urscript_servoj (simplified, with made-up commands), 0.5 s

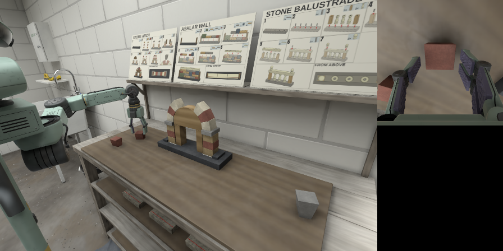R joints -71 99 84 98 -100 -95 121, 707 187 71, -1 0 -100, 52 -85 0, 68. Torso joints 601. Base. Camera 125 -730 498, 70 61 -37, 64 -77 -7
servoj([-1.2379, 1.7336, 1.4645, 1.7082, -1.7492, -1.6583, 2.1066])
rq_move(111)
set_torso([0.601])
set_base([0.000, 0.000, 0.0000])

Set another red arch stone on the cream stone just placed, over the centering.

servoj([-1.2468, 1.7024, 1.4825, 1.7294, -1.7126, -1.6311, 2.1025])
rq_move(133)
